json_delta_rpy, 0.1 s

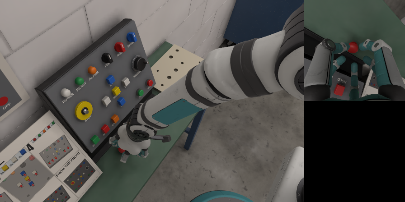R 576 96 56, 26 0 -96, 30 95 9, 46, tips 0 -31 146, 30 -10 147, 18 25 147, -18 25 147, -30 -10 147. Base. Camera 335 341 831, 31 -47 -83, -81 -59 4

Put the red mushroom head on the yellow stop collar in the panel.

{"arm": {"grip": 0.30}}
